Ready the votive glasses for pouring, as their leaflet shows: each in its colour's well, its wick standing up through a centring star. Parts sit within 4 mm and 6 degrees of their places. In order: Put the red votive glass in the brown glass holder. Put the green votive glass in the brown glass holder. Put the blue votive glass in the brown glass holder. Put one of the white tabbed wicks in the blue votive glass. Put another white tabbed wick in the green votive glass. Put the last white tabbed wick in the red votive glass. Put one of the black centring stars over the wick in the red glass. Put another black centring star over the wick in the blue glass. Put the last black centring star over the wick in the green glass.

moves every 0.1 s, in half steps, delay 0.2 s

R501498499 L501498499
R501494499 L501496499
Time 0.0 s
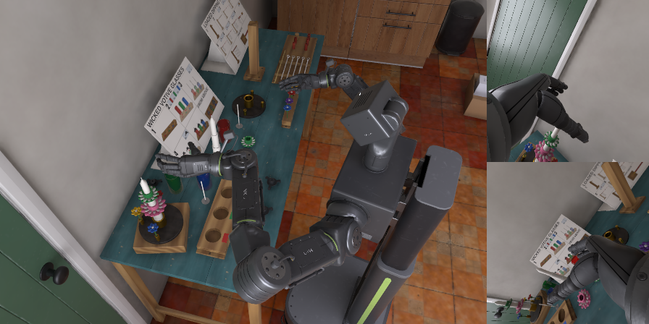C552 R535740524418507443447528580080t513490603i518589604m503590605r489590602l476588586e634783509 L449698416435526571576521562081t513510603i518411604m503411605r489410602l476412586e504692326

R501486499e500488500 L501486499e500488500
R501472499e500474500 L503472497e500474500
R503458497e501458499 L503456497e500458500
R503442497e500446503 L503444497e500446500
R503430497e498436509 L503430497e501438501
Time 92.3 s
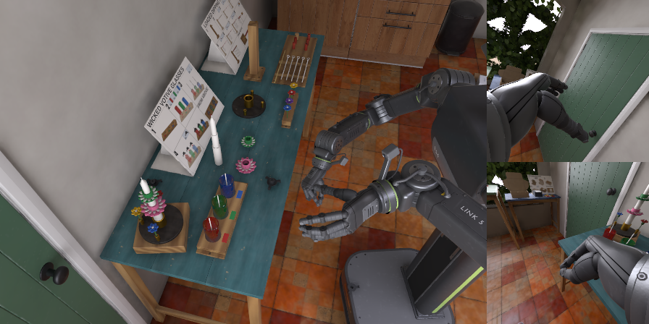C552 R552771418525581447409500458000t512533603i516541605m505537557r492535551l482534546e617749500 L529655345408526530536521591081t513510603i518411604m503411605r489410602l476412586e621649293

R500514500e499514499 L501514501e499514501
R501522501e499524499 L501522501e499524501
R501530501e499532499 L503530500e499532501
R503538500e499542499 L503538500e499542501
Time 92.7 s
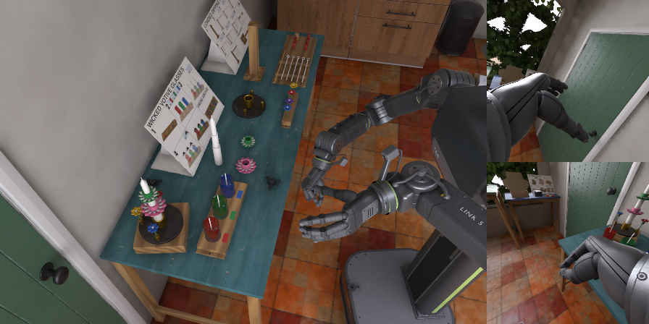C552 R552772418525581447409500458000t512533603i516541605m505537557r492535551l482534546e617751500 L528657345408526530536521591081t513510603i518411604m503411605r489410602l476412586e621651293

R503548500e499550499 L503548500e499550501
R503556500e499556499 L503556500e497556500
R501564501e501558499 L503564503e497560500
R501570501e501560499 L503568503e496562499
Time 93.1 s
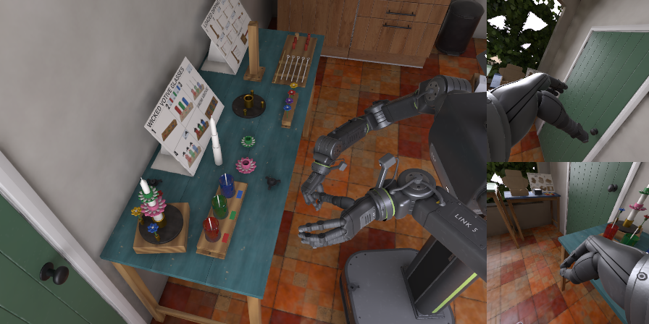C552 R552779418525581447409500458000t512533603i516541605m505537557r492535551l482534546e617758500 L528664345408526530536521591081t513510603i518411604m503411605r489410602l476412586e621658293

R501566501e501560499 L503564503e497560500
R503562500e501560499 L503562500e497560500
R503558500e499558499 L503558500e499558501
R503558500e499558499 L503558500e499558501
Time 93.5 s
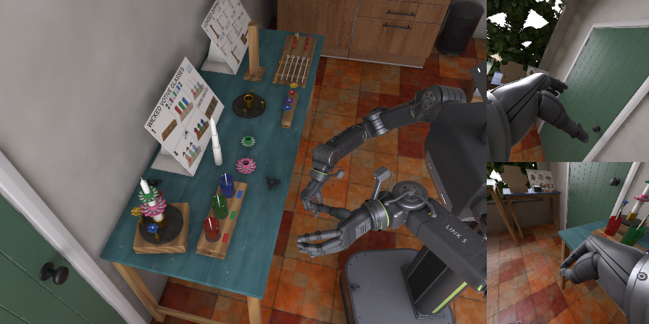C552 R552790418525581447409500458000t512533603i516541605m505537557r492535551l482534546e618767500 L528674345408526530536521591081t513510603i518411604m503411605r489410602l476412586e621667293

R501558501e499558499 L503558500e499558501
R501554501e499558499 L503556503e499558501
R501556501e499558499 L503556503e499558501
R501554501e497558500 L503554503e499558501
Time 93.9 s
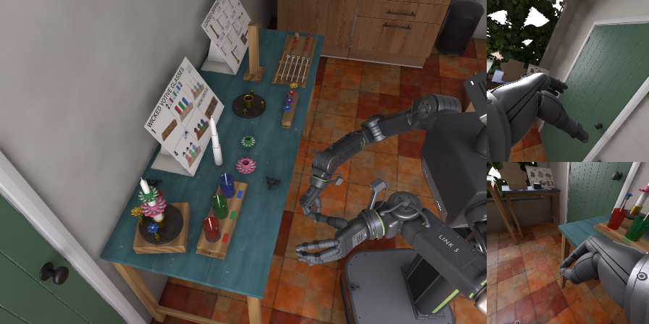C552 R552799418525581447409500458000t512533603i516542605m505537557r492535551l482534546e618776500 L528683345408526530536521591081t513510603i518411604m503411605r489410602l476412586e621676293

R501558501e499560499 L503558500e499560501
R501556501e499560499 L503556500e500560500
R503560500e499560499 L503560500e500560500
R503558500e499560499 L503558500e499560501
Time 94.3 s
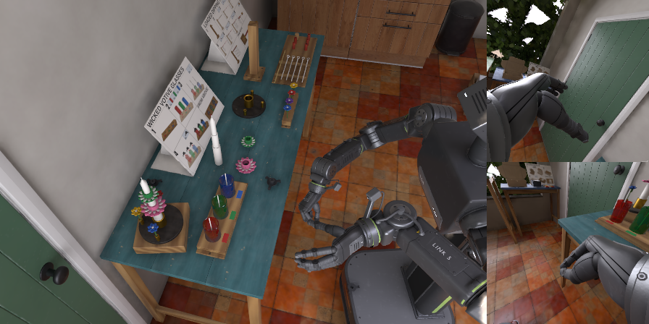C552 R552808418525581447409500458000t512533603i516542605m505537557r492535551l482534546e618785500 L528692345408526530536521591081t513510603i518411604m503411605r489410602l476412586e621685293

R503558500e497560500 L503558500e499560501
R501560501i499500499e499560499 L501558501e499560501
R500558500e499560499 L501558501e499560501
R500562500e499560499 L503560503e497560500
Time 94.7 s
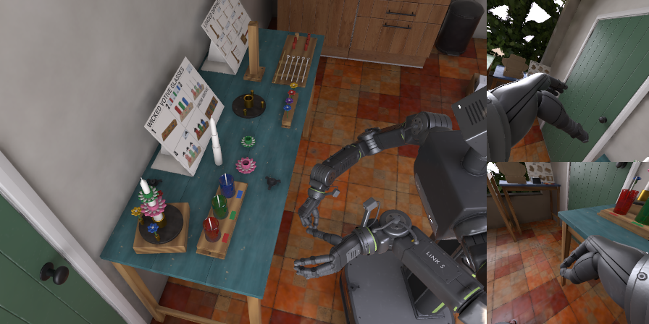C552 R552817418525581447409500458000t512533603i516542605m505537557r492535551l482534546e618794500 L528702345408526530536521591081t513510603i518411604m503411605r489410602l476412586e621694293

R500560500e499560499 L504560501e497560500
R503558500e499558499 L503558500e499558501
R503556500e500558500 L503556500e499558501
R503554500e500558500 L501554501e499556501
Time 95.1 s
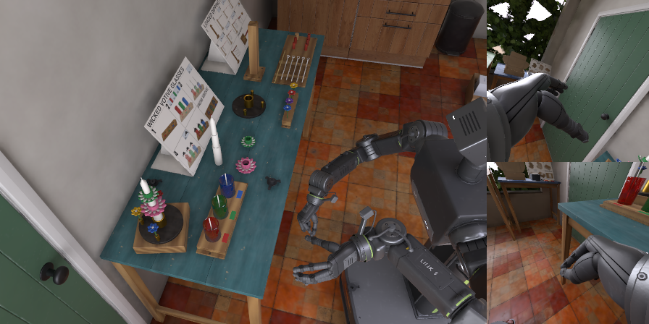C552 R552826418525581447409500458000t512533603i515541605m505537557r492535551l482534546e618803500 L528711345408526530536521591081t513510603i518411604m503411605r489410602l476412586e621704293

R501556501e500558500 L501556501e499558501
R501556501e499558499 L501556501e499558501
R501558501e499558499 L503558500e499560501
R501558501e499558499 L503558500e500560500
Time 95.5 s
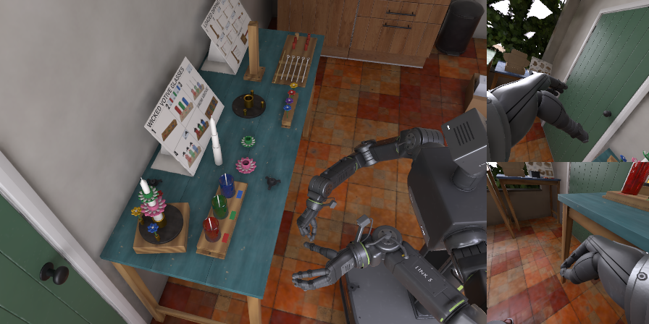C552 R552835418525581447409500458000t512533603i515541605m505537557r492535551l482534546e618812500 L528720345408526530536521591081t513510603i518411604m503411605r489410602l476412586e621712293

R501556501e499558499 L503556500e500558500
R501556501i501500500e499558499 L503556500e499558501
R503556500t501503499e499558499 L503554503e499558501
R501558499e499558499 L503558503e499558501
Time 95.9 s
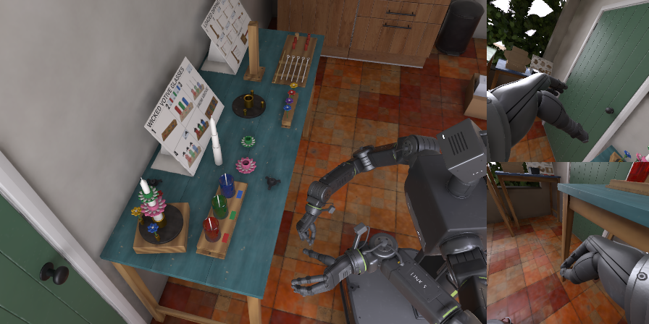C552 R552844418525581447409500458000t512533603i515541605m505537557r492535551l482534546e618821500 L528729345408526530536521591081t513510603i518411604m503411605r489410602l476412586e621721293

R501556499e499558499 L501556501e499558501
R500556500e499558499 L503556500e499558501
R501558501e500558500 L503556500e500558500
R501558501e500558500 L503556500e500558500
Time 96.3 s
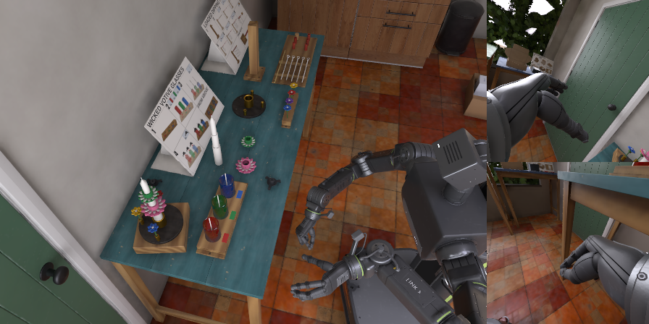C552 R552854417525581447409500458000t512533603i516541605m505537557r492535551l482534546e618830500 L528739345408526530536521591081t513510603i518411604m503411605r489410602l476412586e621730293

R501558501e500558500 L501558501e499558501
R501556501e499558499 L501558501e499558501
R501554501e497558500 L501554501e499558501
R501548501e496558502 L503548500e501556501
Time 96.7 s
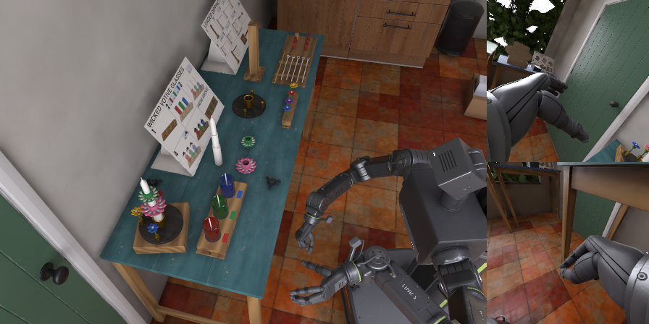C552 R552862418525581447409500458000t512533603i516541605m505537557r492535551l482534546e618839500 L528746345408526530536521591081t513510603i518411604m503411605r489410602l476412586e621739293

R500540500e496552502 L503540500e501552501
R501532499e497542500 L503532500e501540501
R501522499t500504499e497528500 L501522501e499528501
R503514500
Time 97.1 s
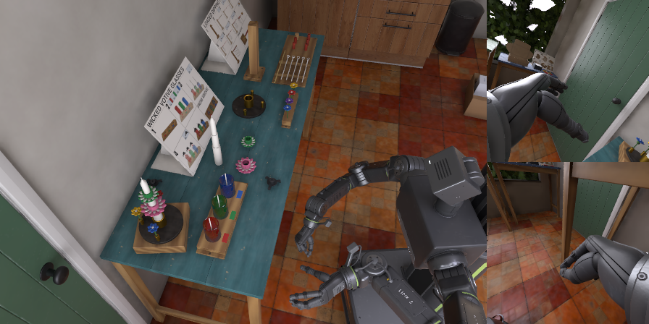C552 R552869418525581447409500458000t512533603i516541605m505537557r492535551l482534546e617847500 L528753345408526530536521591081t513510603i518411604m503411605r489410602l476412586e621747293

hold
hold
hold
hold
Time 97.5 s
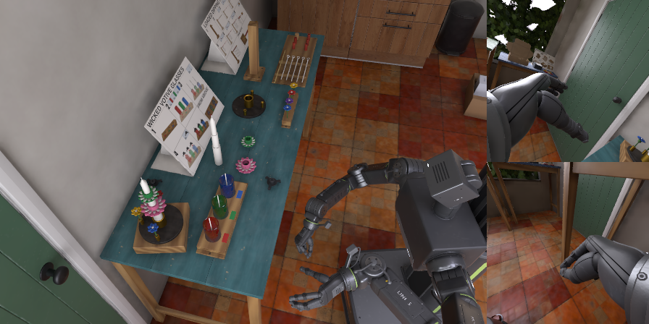C552 R552870418525581447409500458000t512533603i516542605m505537557r492535551l482534546e617849500 L528755345408526530536521591081t513510603i518411604m503411605r489410602l476412586e621749293

R508508500502496504500i500500499 L503500500
R520518499506492508500t500500499i499503500m500500501l500500501
R538536497509486517500t500491500i498511501m500500503r500499502
R555552496514478524500t500485500i498519501m500500505r500498503l500500501
R568566495518472530500t500486501i498518501r500499504l500500501
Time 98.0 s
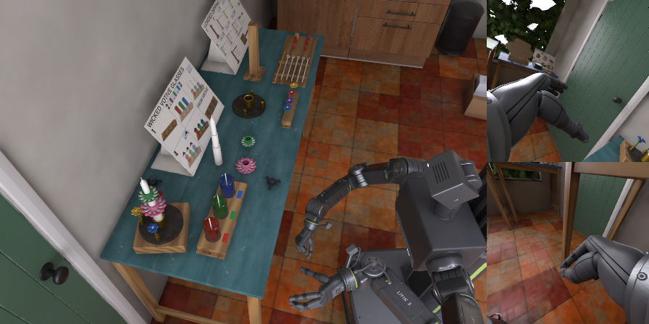C552 R553872418524583449410499456000t512532603i516542605m505537557r492535551l482534547e619849501 L528755345408526530536521591081t513510603i518411604m503411605r489410602l476412586e621749293

R576572494521470533500i498513499r500500502l500500501
R582576494523468534500t500497500i499505499m500500501r500500501l500500501
R583578492521468536500r500500501l501499502
R585578494521466536500t501501500l500500501
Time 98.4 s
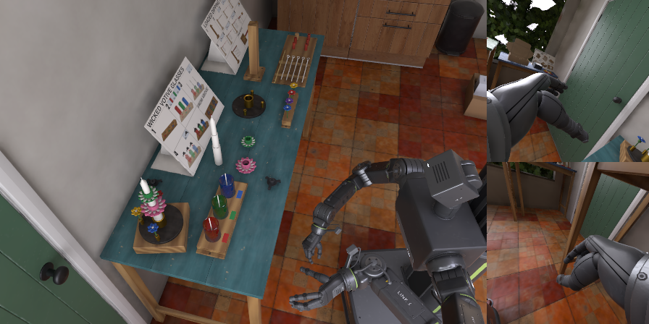C552 R564884417515591462419489442018t512518604i513561606m505537562r492534555l482534548e626850503 L528755345408526530536521591081t513510603i518411604m503411605r489410602l476412586e621749293

R585578494521466536500l500500501
R585578494521466536500l500500501
R585580494523468534500
R585580494523468534500t500501500
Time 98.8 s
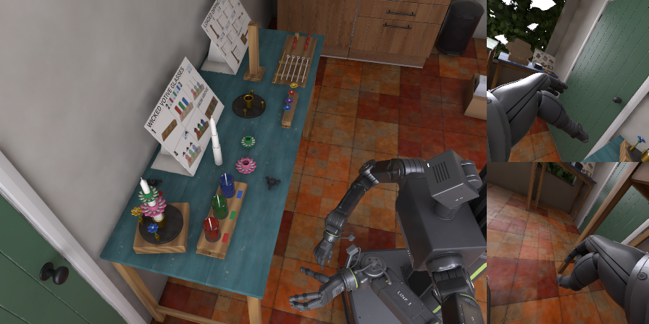C552 R575895416505596473432483429017t512519604i513560606m505537562r492534556l482534549e634850505 L528755345408526530536521591081t513510603i518411604m503411605r489410602l476412586e621749293

R586580492523468534500
R586580492521466536500
R586580492521466536500
R585580494521466536500
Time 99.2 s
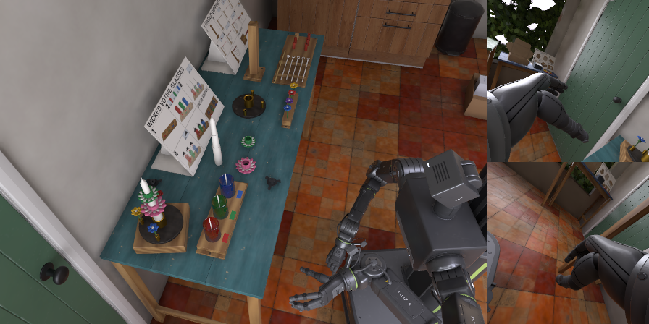C552 R587907416490598484449481416016t513519604i513560606m505537562r492534556l482533550e642852504 L528755345408526530536521591081t513510603i518411604m503411605r489410602l476412586e621749293

R586580495523468534500
R583580495524468536500
R586582495523468537500
R585582494523468537500
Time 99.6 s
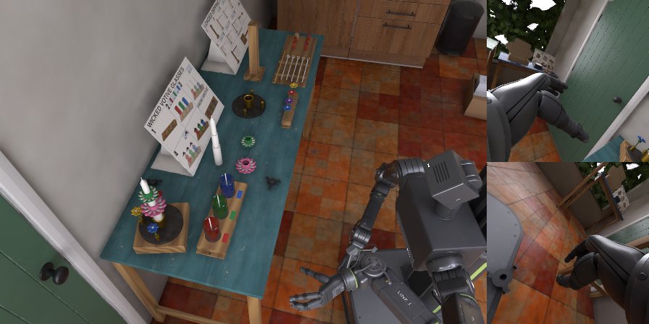C552 R599920415473596492468483407016t513520604i513560606m505537562r492534556l482533550e652853500 L528755345408526530536521591081t513510603i518411604m503411605r489410602l476412586e621749293

R586582495521468536500
R583578495521468533500
R579574497520470532500
R566562496517474526500
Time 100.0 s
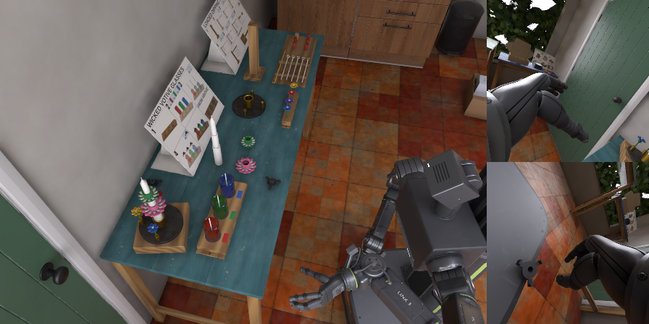C552 R613934414454589498489492401016t513520604i513560606m505537562r492534556l482533550e663855493 L528755345408526530536521591081t513510603i518411604m503411605r489410602l476412586e621749293

R551546498514480521500
R533528500
hold
hold
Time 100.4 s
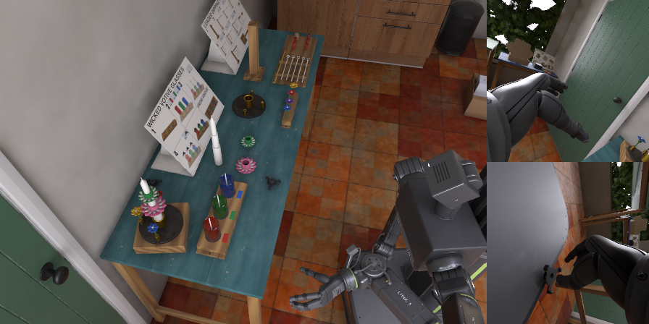C552 R621941414444583498501498400016t513520604i513560606m505537562r492534556l482533550e672855485 L529755344408526530536521591081t513510603i518411604m503411605r489410602l476412586e621749293

hold
hold
hold
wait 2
R499500499
